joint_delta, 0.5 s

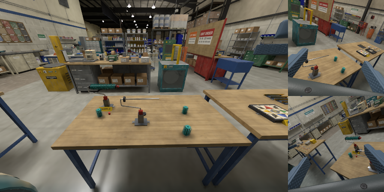R joints 61 39 8 126 -81 81 26, 357 -167 575, 45 89 -7, 85 -45 -26, 110. L joints 11 65 87 132 -58 92 22, 206 339 563, 85 -51 -7, -51 -86 4, 110. Torso joints 403. Base. Head 12 30. Camera 117 18 576, 85 18 -49, 21 -98 0

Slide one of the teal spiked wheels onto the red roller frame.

R501499498499499500500500 L500500499499500500499500 B574572569
